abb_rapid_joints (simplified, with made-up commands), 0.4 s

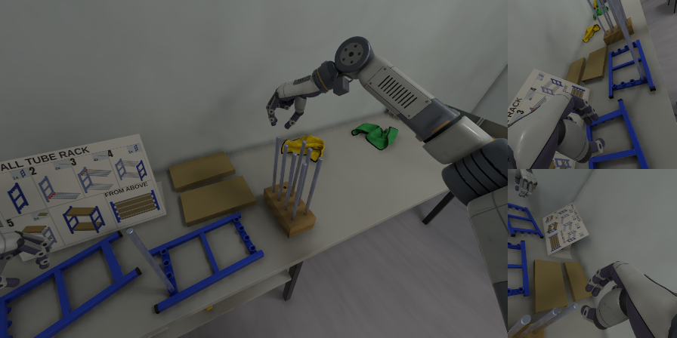R joints 87 31 -65 71 106 -69 -38, 655 -78 348, 10 20 -97, 26 94 22, 23, tips 15 28 125, 24 66 125, 7 65 125, -10 40 66, -22 39 60. L joints -46 52 66 125 95 -83 -31, 309 455 206, 0 0 -100, -83 56 0, 30, tips 16 -24 124, 24 -70 126, 6 -70 125, -10 -40 66, -21 -39 60. Torso joints 663. Base. Camera 134 0 632, 75 0 -66, 0 -100 0
T_ROB_R: MoveAbsJ [86.7,30.9,-64.8,70.7,106.5,-69.3,-37.8], v10, fine, tool0;
T_ROB_R: g_MoveTo 22.7;
T_ROB_R: Set_thumb [15.1,27.8,124.5];
T_ROB_R: Set_index [23.7,65.6,125.2];
T_ROB_R: Set_middle [6.6,65.3,125.0];
T_ROB_R: Set_ring [-9.8,40.4,66.1];
T_ROB_R: Set_little [-21.5,39.1,59.8];
T_ROB_L: MoveAbsJ [-45.8,52.5,65.7,124.9,95.2,-83.0,-30.8], v10, fine, tool0;
T_ROB_L: g_MoveTo 30.3;
T_ROB_L: Set_thumb [15.5,-24.4,124.1];
T_ROB_L: Set_index [23.6,-69.6,125.6];
T_ROB_L: Set_middle [6.2,-69.7,125.0];
T_ROB_L: Set_ring [-10.0,-40.2,65.9];
T_ROB_L: Set_little [-21.4,-39.3,59.7];
Set_torso [663.0];
Set_base [0.0,0.0,0.0];

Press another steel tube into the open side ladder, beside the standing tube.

T_ROB_R: MoveAbsJ [81.4,31.9,-65.1,73.2,104.4,-65.6,-39.4], v150, fine, tool0;
T_ROB_R: g_MoveTo 22.8;
T_ROB_R: Set_thumb [15.2,27.9,124.6];
T_ROB_R: Set_index [23.7,65.5,125.2];
T_ROB_R: Set_middle [6.7,65.4,125.1];
T_ROB_R: Set_ring [-9.8,40.4,66.2];
T_ROB_R: Set_little [-20.9,39.2,59.3];
T_ROB_L: Set_thumb [15.5,-24.5,124.1];
T_ROB_L: Set_middle [6.2,-70.2,124.9];
T_ROB_L: Set_little [-21.2,-39.3,59.8];
Set_base [-0.1,0.0,0.0];
